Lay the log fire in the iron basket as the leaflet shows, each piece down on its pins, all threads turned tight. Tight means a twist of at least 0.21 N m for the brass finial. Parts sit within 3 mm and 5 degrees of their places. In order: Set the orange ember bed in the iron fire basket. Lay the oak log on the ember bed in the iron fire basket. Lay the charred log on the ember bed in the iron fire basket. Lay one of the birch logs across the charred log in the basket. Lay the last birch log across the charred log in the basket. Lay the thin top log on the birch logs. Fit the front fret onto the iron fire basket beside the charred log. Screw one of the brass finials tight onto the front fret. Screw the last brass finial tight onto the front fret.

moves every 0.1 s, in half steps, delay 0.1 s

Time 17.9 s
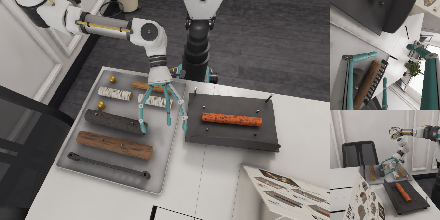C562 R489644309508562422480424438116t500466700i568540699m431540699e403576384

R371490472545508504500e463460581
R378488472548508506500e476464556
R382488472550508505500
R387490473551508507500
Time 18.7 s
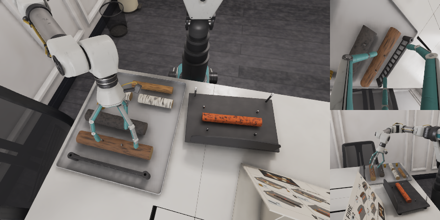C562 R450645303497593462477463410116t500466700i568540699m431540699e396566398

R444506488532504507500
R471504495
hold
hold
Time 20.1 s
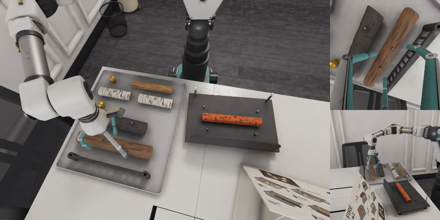C562 R440656300499600495475495403116t500466700i568540699m431540699e403568383

R501534502
R501520502500500500500
hold
hold
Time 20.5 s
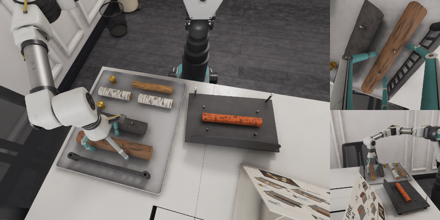C562 R440663300499600498474498403116t500466700i568540699m431540699e404571381

R503498501
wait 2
Rt500516500i496497500m505497500
hold
Rt500516499
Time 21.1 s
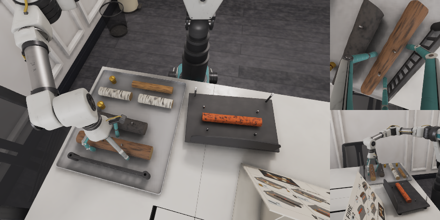C562 R440664300499600498474498403110t500471700i567539699m433539699e404571381

Rt500517498i498498500
Rt500518497i497496500m502496501
Rt500520496i496492501m503492502
Rt500523494i494487502m504487503
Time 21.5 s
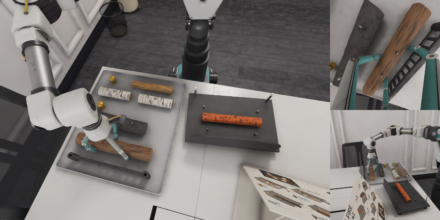C562 R440664300500600498474498403102t500482701i565542699m435542699e404571381

Rt500525491i494482502m505482502
Ri493477502m506477501
hold
hold
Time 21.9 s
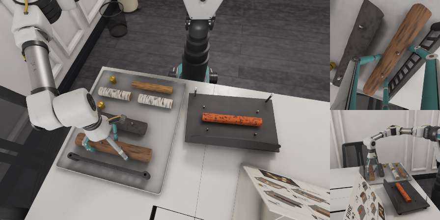C562 R440663300499600498475498403101t500482702i565541699m435540700e405571381

R503480503
R505460503
R509428501
R518400503
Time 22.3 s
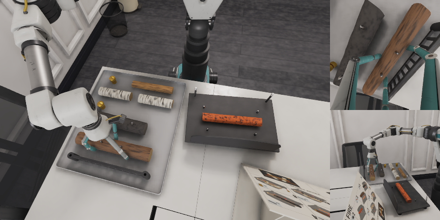C562 R440662300499600498474498403101t500481702i565540699m435539700e404571381

R535380506
R557372507500498500500e513452488
R583378509e521450479
R602392512
